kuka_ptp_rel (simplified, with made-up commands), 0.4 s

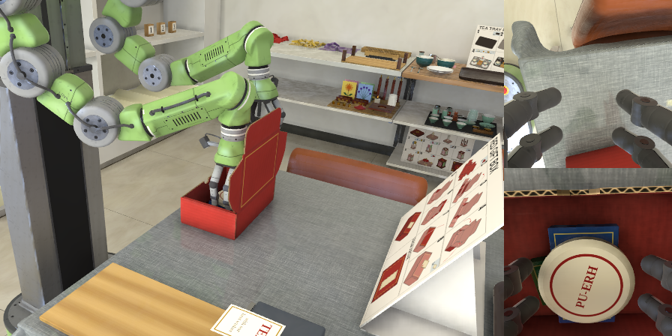R joints -29 11 28 73 123 143 60, 497 25 43, 4 0 -100, -4 100 0, 89, tips 19 -53 146, 18 52 147, -18 52 146, -18 -52 147. L joints 12 -34 79 76 126 143 -74, 450 272 127, 17 1 -98, 98 -11 17, 44, tips 18 30 147, 18 -30 147, -18 -30 147, -18 30 147. Torso joints 649. Base. Camera 948 -790 551, -40 81 -42, 88 47 6

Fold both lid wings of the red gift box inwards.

R: PTP_REL {A1 0.07, A2 -1.73, A3 8.35, A4 -2.65, A5 -7.90, A6 9.85, A7 -8.17}
R: GRIP(89.0)
L: PTP_REL {A1 0.00, A2 -0.06, A3 0.02, A4 0.05, A5 0.00, A6 0.01, A7 -0.01}
L: GRIP(45.1)
